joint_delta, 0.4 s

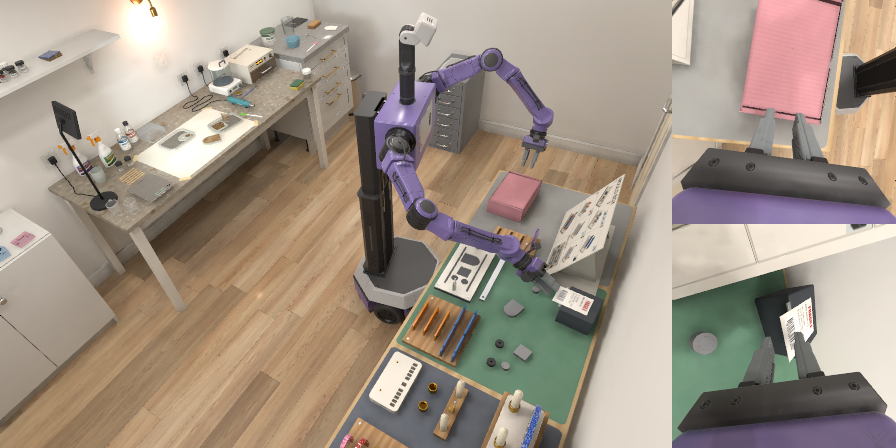R joints 65 56 90 71 8 33 -16, 709 -464 85, 82 -23 -53, 51 -14 85, 30. L joints 121 16 16 81 18 -58 85, 553 173 131, -10 -41 -91, -97 24 0, 27. Torso joints 799. Base. Camera 520 -1615 1461, -35 63 -70, 92 38 -11

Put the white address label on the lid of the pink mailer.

R519457487421551467474484 L502500500502500501500500 B500500500
